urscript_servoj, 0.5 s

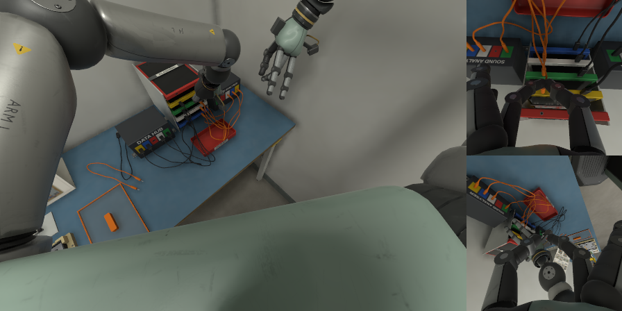R joints 128 48 -121 98 -59 41 -30, 557 -199 329, 2 47 -88, -100 2 -1, 9, tips 0 -14 145, 23 102 129, 0 13 146, -23 103 129. L joints 107 -8 -124 74 -71 -6 109, 664 7 175, 49 26 -83, -46 89 0, 0, tips 0 8 145, 23 -88 140, 0 -3 146, -23 -87 140. Torso joints 791. Base. Camera 115 -18 659, 47 -9 -88, -19 -98 0
servoj([2.2296, 0.8316, -2.1137, 1.7037, -1.0254, 0.7136, -0.5295]) # right
rq_move(237) # right
set_thumb([0.000, -0.014, 0.145]) # right
set_index([0.023, 0.102, 0.129]) # right
set_middle([0.000, 0.013, 0.146]) # right
set_ring([-0.023, 0.103, 0.129]) # right
servoj([1.8745, -0.1396, -2.1559, 1.2884, -1.2427, -0.1000, 1.9090]) # left
rq_move(255) # left
set_thumb([0.000, 0.008, 0.145]) # left
set_index([0.023, -0.088, 0.140]) # left
set_middle([0.000, -0.003, 0.146]) # left
set_ring([-0.023, -0.087, 0.140]) # left
set_torso([0.791])
set_base([0.000, 0.000, 0.0000])

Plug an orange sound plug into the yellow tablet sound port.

servoj([2.2275, 0.8274, -2.1138, 1.6996, -1.0247, 0.7146, -0.5294]) # right
set_index([0.023, 0.103, 0.130]) # right
set_middle([0.000, 0.012, 0.146]) # right
servoj([1.8701, -0.1500, -2.1553, 1.2828, -1.2573, -0.1124, 1.9256]) # left
set_thumb([0.000, -0.008, 0.136]) # left
set_index([0.023, -0.080, 0.145]) # left
set_middle([0.000, 0.022, 0.132]) # left
set_ring([-0.023, -0.077, 0.145]) # left
set_base([0.000, 0.000, 0.0008])
